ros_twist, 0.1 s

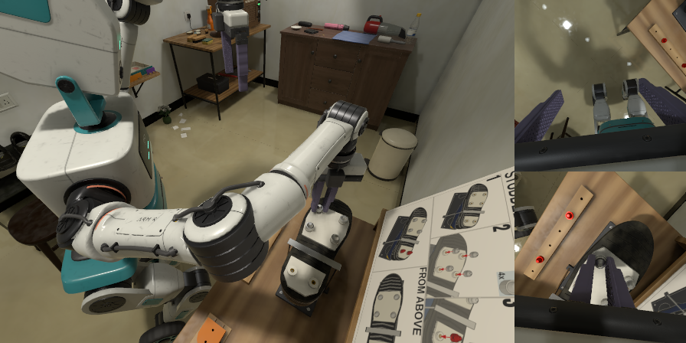R 536 -284 170, 0 0 -100, 92 -38 0, 18. L 433 81 387, 0 0 -100, 0 -100 0, 128. Base. Camera 251 -575 660, 25 67 -70, 93 -36 0

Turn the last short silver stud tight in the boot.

right_twist: {linear: {x: -0.003, y: -0.002, z: -0.002}, angular: {x: 0.03, y: 0.05, z: -0.07}}
right_gripper: {position: 0.033}
left_twist: {linear: {x: 0.000, y: 0.000, z: 0.000}, angular: {x: 0.00, y: 0.00, z: 0.00}}
left_gripper: {position: 0.128}
cmd_vel: {linear: {x: 0.000, y: 0.000}, angular: {z: 0.00}}
